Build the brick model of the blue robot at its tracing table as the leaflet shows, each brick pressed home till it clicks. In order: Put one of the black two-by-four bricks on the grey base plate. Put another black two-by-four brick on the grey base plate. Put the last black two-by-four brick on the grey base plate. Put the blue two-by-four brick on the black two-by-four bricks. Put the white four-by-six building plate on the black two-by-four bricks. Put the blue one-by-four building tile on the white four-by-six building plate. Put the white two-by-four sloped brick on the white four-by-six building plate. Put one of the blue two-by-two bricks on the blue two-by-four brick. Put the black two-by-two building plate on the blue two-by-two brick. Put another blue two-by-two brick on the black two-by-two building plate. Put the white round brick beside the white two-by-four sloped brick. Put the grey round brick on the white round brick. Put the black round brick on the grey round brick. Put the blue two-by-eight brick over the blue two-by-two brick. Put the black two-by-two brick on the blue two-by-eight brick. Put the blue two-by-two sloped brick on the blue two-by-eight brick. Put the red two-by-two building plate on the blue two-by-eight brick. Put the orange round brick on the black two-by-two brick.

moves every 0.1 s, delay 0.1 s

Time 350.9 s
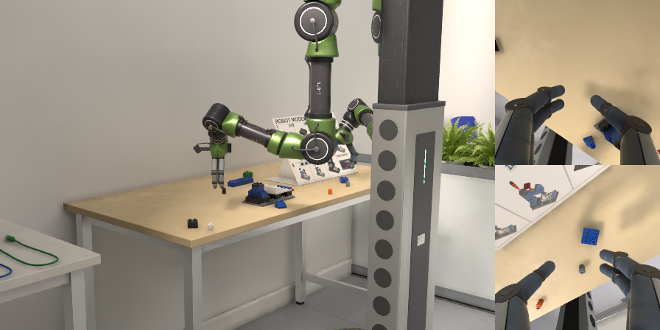C510 R597612885499600500598501520065t500458645i512540646m488540646e627570804 L475606771500600500505500600038t500528645i512473647m488473646e554570729

R513511522500515499500
R508507511
hold
R501500501501501500500
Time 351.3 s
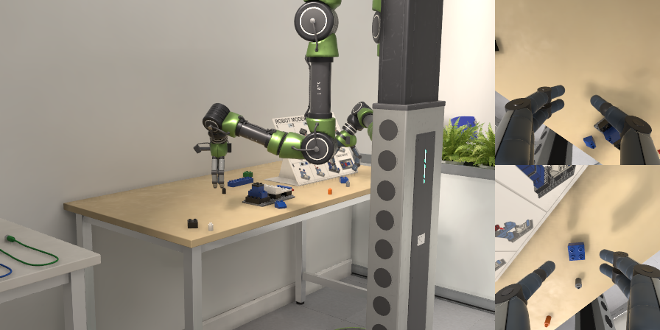C510 R601615890500600499600500508065t500458645i512540646m488540646e626570807 L475606771500600500505500600038t500528645i512473647m488473646e554570729

hold
hold
R500506499t500504500i500496500m500496500
R499512499t500505500i500495500m500495500
R499519499t500505500i500495500
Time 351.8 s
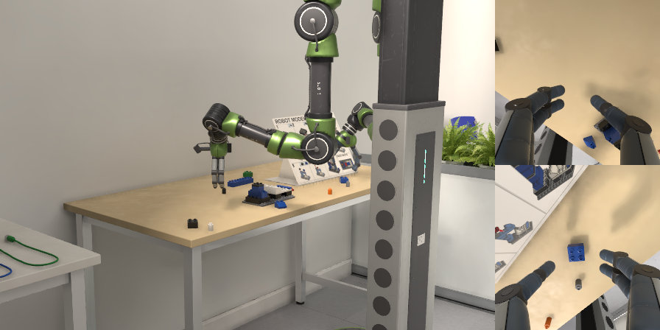C510 R601615890500600500600500507065t500458645i512540646m488540646e626570806 L475606771500600500505500600038t500528645i512473647m488473646e554570729

R499522499500501500500t500505500i500495500m500495500
R500521499t500505500i500495500m500495500
R500519499t500505500i500495500m500495500
R500514499t500505500i500495500m500495500
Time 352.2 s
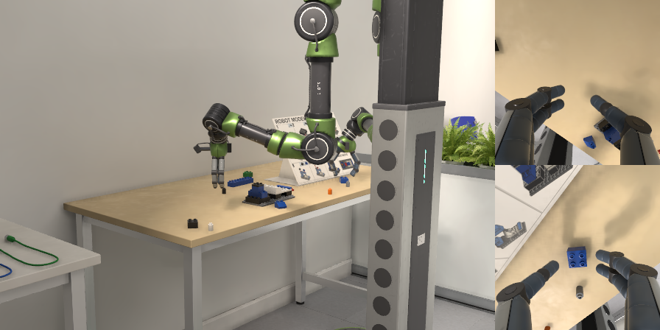C510 R600622890500600500600500506051t500465645i512533646m488533646e626570806 L475606771500600500505500600038t500528645i512473647m488473646e554570729

R501510499t500505500i500495500m500495500
Rt500505500i500495500m500495500
Rt500505500i500495500m500495500
Rt500505500i500495500m500495500
